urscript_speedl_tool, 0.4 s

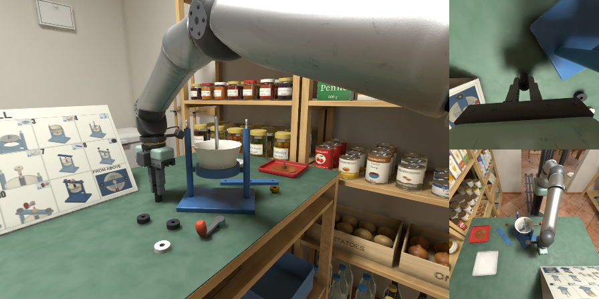R -192 255 632, 0 100 0, 79 0 -61, 18. Base. Camera 292, 0 22 97, 100 2 0

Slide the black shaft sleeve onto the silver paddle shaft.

speedl(in_tool([0.000, 0.001, -0.027, 0.00, 0.00, 0.00]), a=5)
rq_move(255)
set_base([0.000, 0.000, 0.000])
